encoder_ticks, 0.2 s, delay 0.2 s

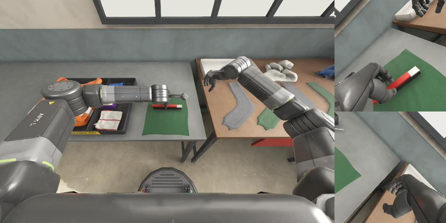R joints 64 45 -59 87 55 -64 24, 602 -248 91, 0 0 -100, 97 22 0, 36, tips 15 21 124, 21 72 125, 4 72 125, -13 73 122, -28 75 110. L joints 80 21 -97 99 39 -75 84, 504 7 42, 0 0 -100, -100 7 0, 12, tips 15 -32 125, 21 -59 125, 4 -59 125, -13 -58 121, -28 -57 109. Torso joints 280. Base. Head 0 52. Camera 92 -1 560, 57 0 -82, 0 -100 0
2780,2558,1377,3035,2673,1323,2325,36,15,21,124,21,72,125,4,72,125,-13,73,122,-28,75,110,2963,2285,949,3179,2494,1199,3007,12,15,-32,125,21,-59,125,4,-59,125,-13,-58,121,-28,-57,109,280,0,0,2048,2049,2640

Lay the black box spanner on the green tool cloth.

2780,2559,1377,3035,2672,1323,2326,36,15,22,124,20,72,125,4,72,125,-13,73,122,-28,75,110,2954,2282,947,3175,2479,1199,3019,0,17,-60,114,20,-41,118,5,-53,122,-12,-54,120,-28,-57,109,280,0,0,2048,2049,2640
